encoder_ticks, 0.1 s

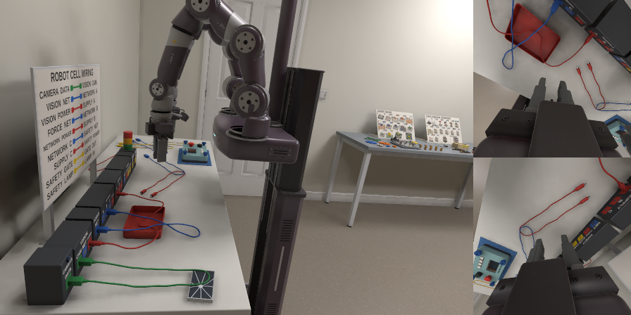R joints -7 8 35 118 1 17 -129, 338 -148 1007, 1 0 -100, 71 71 1, 37. L joints -17 11 33 118 0 18 43, 331 114 1003, -1 0 -100, 44 -90 0, 27. Torso joints 807. Base. Camera 227 1086 1322, -15 -94 -29, -99 12 12
1965,2143,2449,3396,2057,2244,585,37,1859,2171,2426,3393,2045,2252,2537,27,807,0,0,2048

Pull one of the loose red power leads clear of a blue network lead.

1965,2143,2450,3396,2059,2242,583,37,1858,2171,2426,3394,2042,2252,2540,27,807,-20,-39,2031
